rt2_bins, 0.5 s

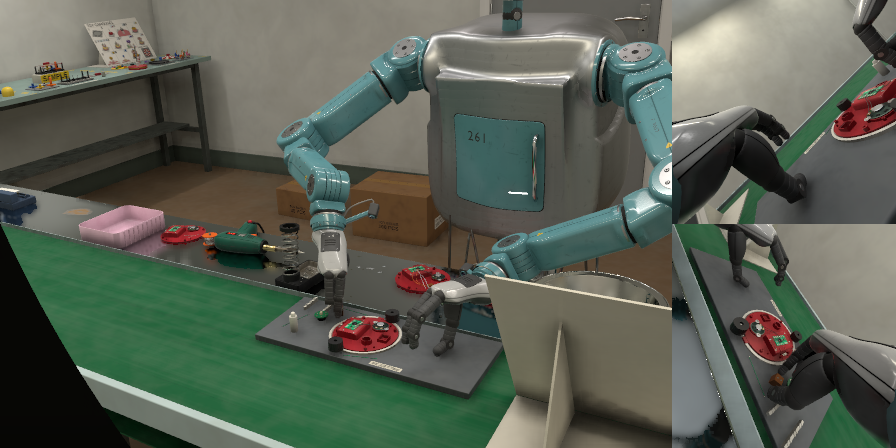R 547 -110 31, 0 0 -100, 81 58 0, 12, tips 15 28 124, 15 65 126, 6 44 74. L 592 106 44, 60 -14 -79, -77 17 -62, 59, tips 16 -10 121, 24 -84 125, 7 -84 126. Base. Camera 1399 627 624, -71 -61 -36, -63 77 -6

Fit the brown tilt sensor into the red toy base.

0 128 128 127 128 128 128 245 128 132 128 129 122 128 128 128 128 128 128 128 128 128 128 62 129 128 128 128 128 128 128 128 128 128 128 128
